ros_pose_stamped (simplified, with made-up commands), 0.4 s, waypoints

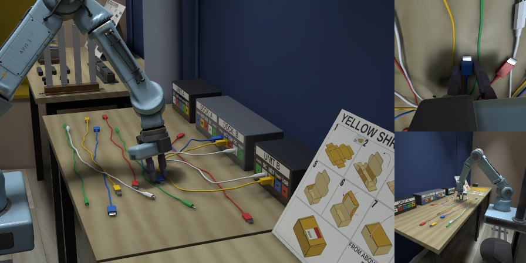R 520 -18 20, 10 -24 -97, -92 -39 0, 24. Base. Camera 127 -1364 608, 32 89 -32, 94 -34 0
pose: {position: {x: 0.5195, y: -0.0181, z: 0.0199}, orientation: {x: 0.826, y: -0.548, z: 0.111, w: 0.073}}
gripper: {position: 0.0238}
base: {forward: 0.0000, left: 0.0000, turn_left: 0.000}

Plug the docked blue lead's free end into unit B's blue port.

pose: {position: {x: 0.5216, y: -0.0165, z: 0.0192}, orientation: {x: 0.778, y: -0.614, z: 0.104, w: 0.081}}
